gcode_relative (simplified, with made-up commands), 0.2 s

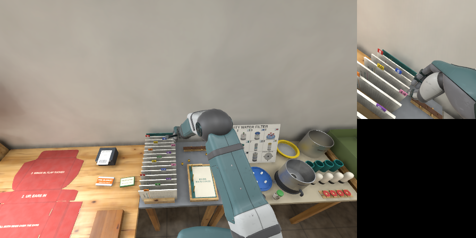R 644 303 228, -4 18 -98, 98 19 -1, 13, tips 15 33 124, 21 61 125, 4 61 125. Base. Camera 21 185 1028, 71 11 -70, 15 -99 0

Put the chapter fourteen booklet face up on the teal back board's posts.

G91 G1 X2.2 Y1.6 Z-15.7 A0.0 B0.0 C0.0 S13.4
